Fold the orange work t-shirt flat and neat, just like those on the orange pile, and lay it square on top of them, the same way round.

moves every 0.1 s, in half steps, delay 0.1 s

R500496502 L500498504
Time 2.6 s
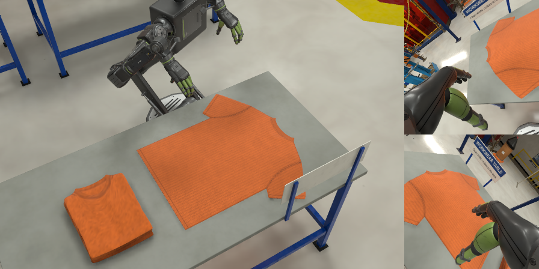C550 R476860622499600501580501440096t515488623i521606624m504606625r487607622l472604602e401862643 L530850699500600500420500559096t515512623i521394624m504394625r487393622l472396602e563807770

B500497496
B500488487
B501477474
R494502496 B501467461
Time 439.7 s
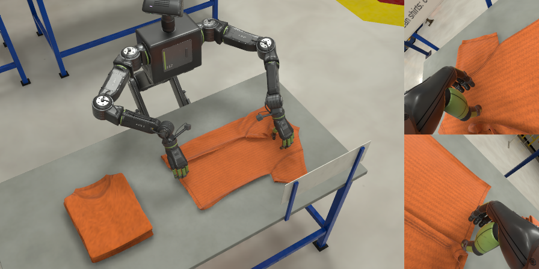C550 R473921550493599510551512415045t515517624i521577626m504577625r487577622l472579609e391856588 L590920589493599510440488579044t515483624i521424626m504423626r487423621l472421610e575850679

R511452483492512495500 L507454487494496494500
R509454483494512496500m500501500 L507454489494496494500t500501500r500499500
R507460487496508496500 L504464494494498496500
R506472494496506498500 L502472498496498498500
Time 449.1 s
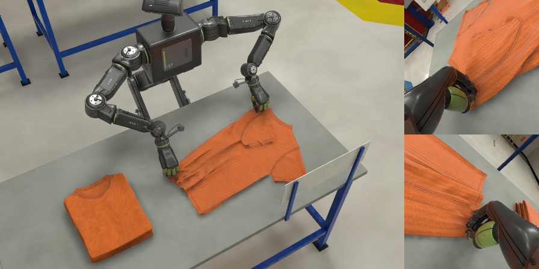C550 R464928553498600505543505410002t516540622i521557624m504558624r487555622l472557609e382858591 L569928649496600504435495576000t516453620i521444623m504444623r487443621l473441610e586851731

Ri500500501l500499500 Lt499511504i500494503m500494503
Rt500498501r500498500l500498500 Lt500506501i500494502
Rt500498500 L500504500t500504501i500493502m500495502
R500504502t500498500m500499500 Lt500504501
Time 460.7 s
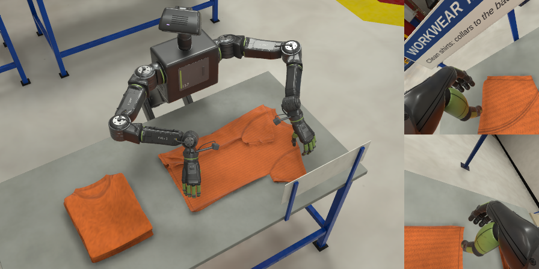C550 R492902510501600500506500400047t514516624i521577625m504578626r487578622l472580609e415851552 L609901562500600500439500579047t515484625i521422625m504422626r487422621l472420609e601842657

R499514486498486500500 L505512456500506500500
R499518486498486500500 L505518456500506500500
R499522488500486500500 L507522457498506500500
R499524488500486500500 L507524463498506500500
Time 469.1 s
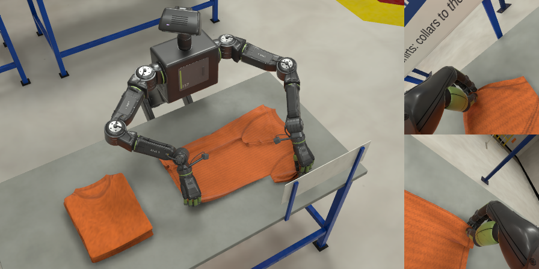C550 R490923509500600500538500408000t517545622i520558626m504554624r487552622l472554609e408860555 L609921549500600500454499589000t517455622i521442626m504445625r487449622l473447609e596854645

R498488504r500499500l501499500 L496482506
R497482508 L497472510
R495478510t500513494m500497499 L495464514
R497476510e496484500 L491460519
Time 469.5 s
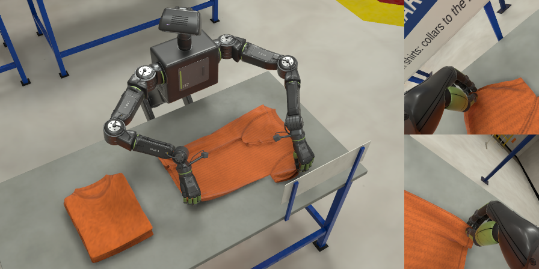C550 R489920510500600500538500408000t517545622i521558626m504554624r487551622l473553609e407859555 L608916550500600500454500589000t517455622i521442626m504445625r487449622l473447609e598851647

R497476510 L491464519
R497482508 L493472515
R496490506 L495482512
R498494504 L496490506
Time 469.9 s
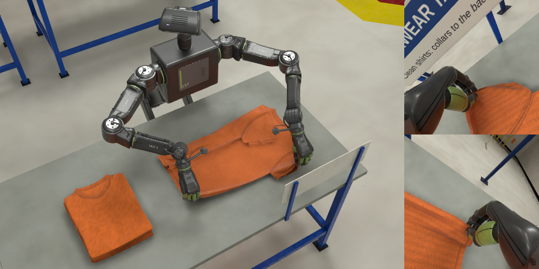C550 R489917512500600500538500408000t517545622i521558626m504554624r487551622l473553609e406857555 L606910553500600500454500589000t517455622i521442626m504445625r487449622l473447609e599849650

hold
hold
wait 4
L498494504
R498496502498498498500 L496490506498500498500
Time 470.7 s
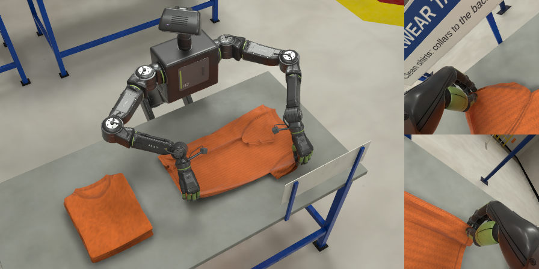C550 R489917512500600500538500408000t517545622i521558626m504554624r487551622l473553609e405857555 L606910553499600500454499589000t517455622i521442626m504445625r487449622l473447609e599848651

R496494504 L495482510e503486510
R496494506496500498500 L491474517498500498500
R497492508494500498500 L487468521496498498500
R495492508494498498500 L484464525496498498500
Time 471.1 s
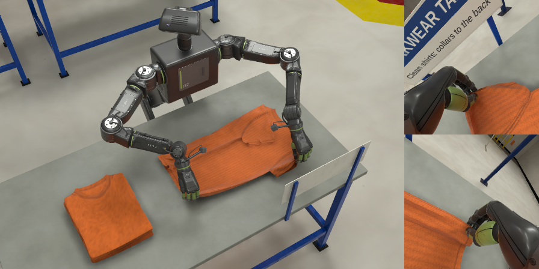C550 R488916512501600498539498408000t517545622i521558626m504554624r487551622l473553609e404857556 L605906555501600499454501589000t517455622i521442626m504445625r487449622l473447609e600845653

R495492510492498497500 L480460531496498496500
R493492511492498495500 L476458536494498496500
R493492511492498497500 L475460538494498498500
R493492511492498497500 L475462540496498498500
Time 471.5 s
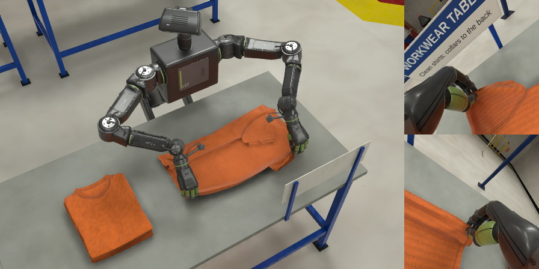C550 R487915514504600492540492409000t517545622i521558626m504554624r487551622l473553609e401857557 L601898561503600495452506588000t517455622i521442626m504445625r487449622l473447609e602842661

R495494510492498497500 L475466542496498496500
R495494510492498497500 L473470544496498496500
R493494511492498497500 L471474548496500498500
R493496511492498497500 L470480550496500498500
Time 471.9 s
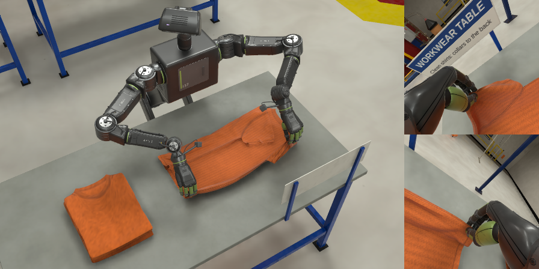C550 R486914515506599486541485410000t517545622i521558626m504554624r487551622l473553609e398858559 L595891570506599491451511586000t517455622i521442626m504445625r487449622l473447609e604839669

R493498511492498497500 L469484548494498496500
R493498511494498496500 L471488544e502492528
R495498510496498496500 L477492538498498498500
R494498506496500498500 L480494531498498498500
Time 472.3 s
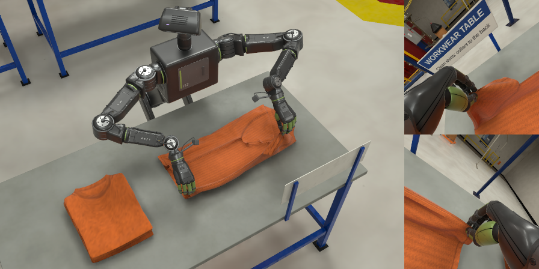C550 R485913517510598480542478412000t517545622i521558626m504554624r487551622l473553609e394858561 L588887581508599486450516585000t517455622i522442626m504445625r487449622l473447609e605838679

R496498504496500500500 L485498521498500500500
R498498504 L493498513
L499498508
L498498504
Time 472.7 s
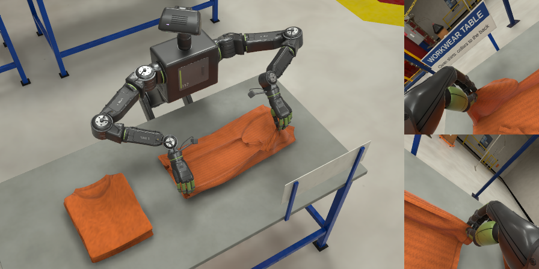C550 R484913518510597478542476412000t517545622i521558626m504554624r487551622l473553609e394859561 L585887585509599485450517585000t517455622i522442626m504445625r487449622l473447609e606838681

hold
hold
hold
hold
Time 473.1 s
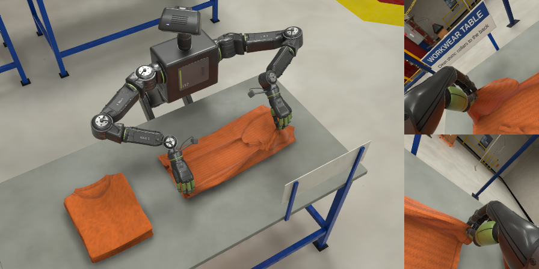C550 R484913518510597478542476412000t517545622i521558626m504554624r487551622l473553609e393859561 L585887585508599485450517585000t517455622i522442626m504445625r487449622l473447609e606838681

hold
R500498500 L500498500
R502498498 L502498498 B498500500
R504498496 L504498496 B496500500
